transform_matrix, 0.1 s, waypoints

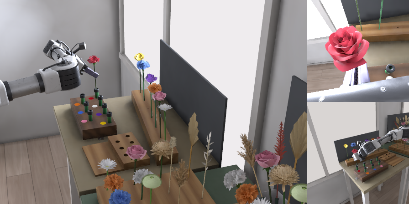R 679 515 160, 75 20 -63, 27 -96 2, 4. Camera 679 -1294 927, 13 88 -45, 99 -14 1
matrix: 0.601 0.273 0.751 0.679 0.188 -0.962 0.199 0.515 0.777 0.022 -0.630 0.160; gripper: 0.004

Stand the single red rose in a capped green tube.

matrix: 0.612 0.274 0.742 0.682 0.180 -0.962 0.207 0.512 0.770 0.007 -0.638 0.160; gripper: 0.006
